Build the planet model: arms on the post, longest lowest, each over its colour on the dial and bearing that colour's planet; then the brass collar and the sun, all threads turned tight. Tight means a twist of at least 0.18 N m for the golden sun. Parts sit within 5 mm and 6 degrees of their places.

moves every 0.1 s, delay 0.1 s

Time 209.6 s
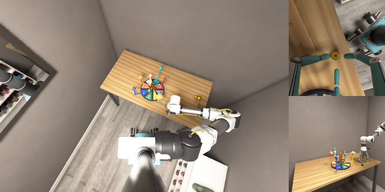C569 R559800328500600500403500474046t500471700i525515700m475515699e630688285

hold
hold
R500512501
R501526501e494508504
R501534501
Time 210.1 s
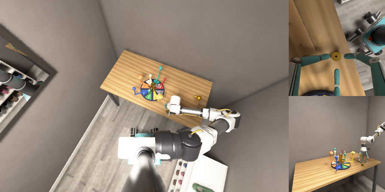C569 R560802328500600500403500474046t500471700i525515700m475515699e629690285

R500533500t500503500i497498500m502499500
R499522499t500505500i496497500m504498500
R499511499t500505500i496497500m504498500
R499503499t500505500i495497500m504498500
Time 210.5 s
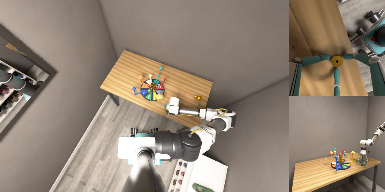C569 R560812328500600500403500474041t500474700i523513700m476514699e627693286

Rt500505500i495498500m504498500
Rt500505500i495498500m504498500
Rt500501500i499500500m504498500
Rt500503499i496497499m503498499
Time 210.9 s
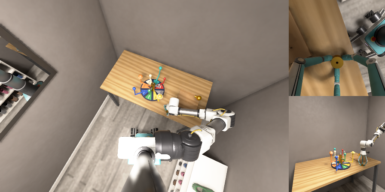C569 R560813328500600500403500474030t500479700i518511700m481511699e627694287

Rt500509497i488492496m510494497
Rt500513496i484490494m514492495
R499497499m514492495
R499487500
R499474502
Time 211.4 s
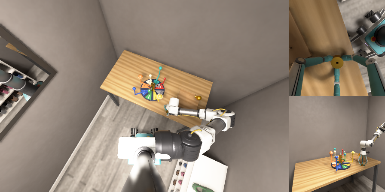C569 R560813328500600500403500474027t500481699i517510700m482511699e627693286

R500457513
R501444526
R500438542t500513496i483489493m516491494
R499439552t500514495i481488492m518490493
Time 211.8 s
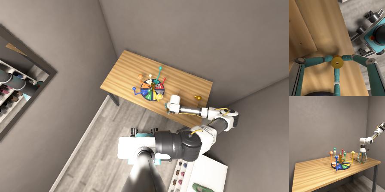C569 R560802332500600500403500474027t500481699i517510700m482510699e629689287

R494443560t500516495i479487492m520489493
R489446564e486481536
R482449566i479487491
R474451566m520489492
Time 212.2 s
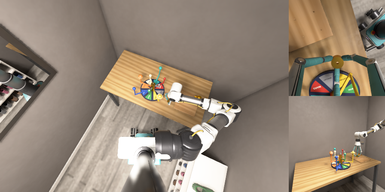C569 R560783351500600500403500474027t500481699i517511699m482510699e627682295

R465453562
R458455558
R449458553
R442463549
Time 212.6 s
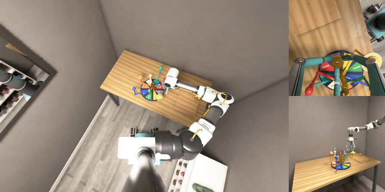C569 R550768372500600500403500474027t500481699i517511699m482510699e616678311

R435475542m520491493e445493545
R433488536
R447505525
R466517514
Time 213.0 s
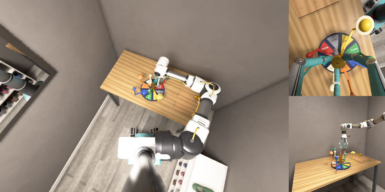C569 R528759388500600499403500474027t500481699i517511699m483510699e594677329

R484517505
hold
hold
hold
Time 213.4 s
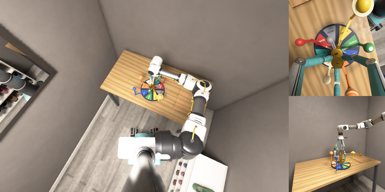C569 R523764391500600500403500474027t500481699i517511699m483510699e591679330

hold
hold
R500509499
R501520499
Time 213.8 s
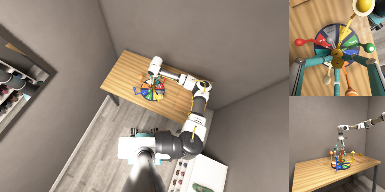C569 R523765391500600500403500474027t500481699i517511699m483510699e591679330

R501529499i479486491m521491492
R500530500
R499526499
R499519499
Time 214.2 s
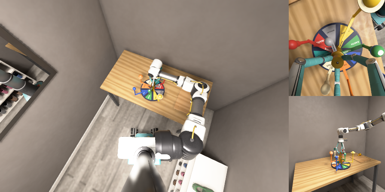C569 R523774391500600499403500474027t500481699i518510699m483511699e589683329

R499511499
hold
hold
hold
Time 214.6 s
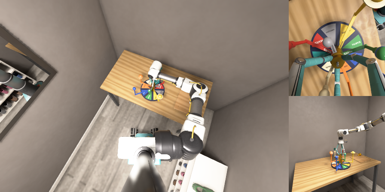C569 R523777391500600500403500474027t500481699i518510699m483511699e588686329

R499499499t500507498i489493496m510495497
R499498499t500499500i500500501m500500501
R499497499i501500500m499500500
R500493499t500499500i501501500m499501500
R500482498t500499500i501501499m499501499
R504469498t500501500i499500500m501500500
R522462493499504501500t500494500i504502500m496502500
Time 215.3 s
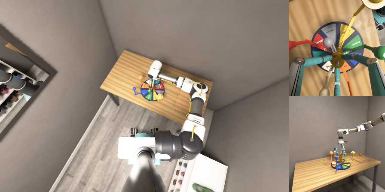C569 R523774391500600500403500474032t500479699i520512699m481512699e590684329

R543464488498509502500t500488500i509505500m490505500e541480484
R563475483496515503500t500484501i513508500m486507501e553483473
R574488481495519505500e555488466
R578500480494523506500t500494500i505503500e554494459
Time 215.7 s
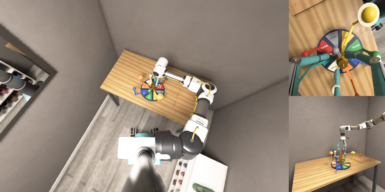C569 R538764387497600498401497485058t500465700i531518700m470518700e606678321

R579507480493526508500e550496456
R579511479493529509500e547497453
R579513479494531510500e543496453
R579515478495532510500m499500500
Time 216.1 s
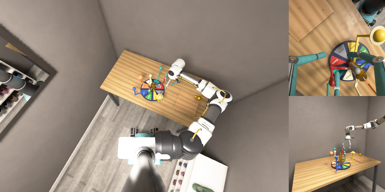C569 R563767381486599493402488516064t500461699i533519700m467520700e621677306

R579517478496533511500
R579518478497534512500
R579518477498535512500
R578518477499534512500
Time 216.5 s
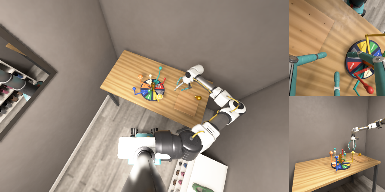C569 R588773374471596496418477552065t500461699i533519700m467519700e632675289

R578519477501533512500
R577520477502532511500
R577520476503531510500e512493469
R577520476503529509500e508496477
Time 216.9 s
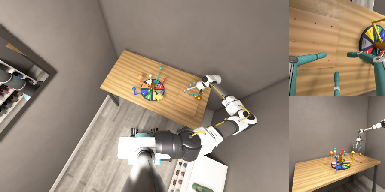C569 R609779369460591508443468575065t500461699i533519700m467519700e637673278

R576521476504526508500e505501486
R574524477504522507500
R569524479504518505500
R555523483503513503500
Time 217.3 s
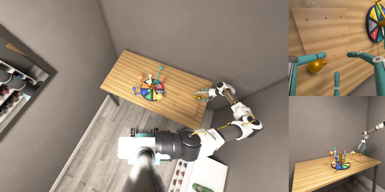C569 R638787362455586526475460588065t500461699i533519700m467519700e639673272

R539520487502509502500
R521513492
hold
R502500498
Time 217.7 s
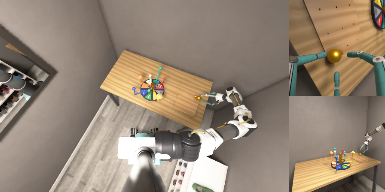C569 R650793358456584532485457589065t500461699i533519700m467519700e637678274

hold
hold
R498498499
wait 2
R497497498
